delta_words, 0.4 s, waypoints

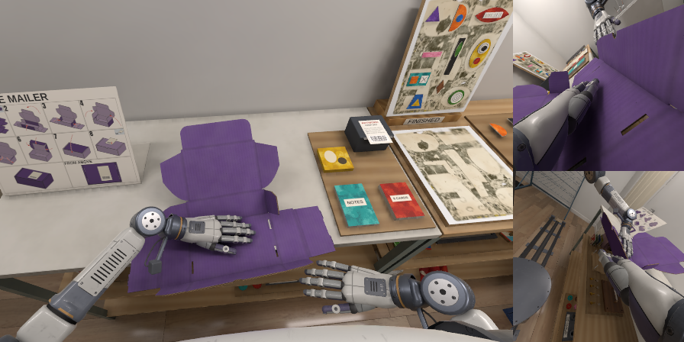R 205 649 115, -17 98 5, -95 -18 24, 28, tips 55 104 74, 27 141 100, 4 153 102, -17 145 97, -42 124 83. L -106 691 264, 28 96 4, -95 29 -9, 30, tips 56 -104 74, 27 -143 97, 5 -154 101, -17 -144 99, -40 -123 85. Base. Head -6 52. Camera 1501, 0 79 62, 100 0 0

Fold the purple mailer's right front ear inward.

R right 1 down 1 away 3 tipaway 0 close 1t501501500i500502497m500500500r500500500l502499501 L left 5 down 13 near 2 tipnear 1 tipleft 4 close 15t500499500i501504504m501517515r500506505l500500500 B500499500
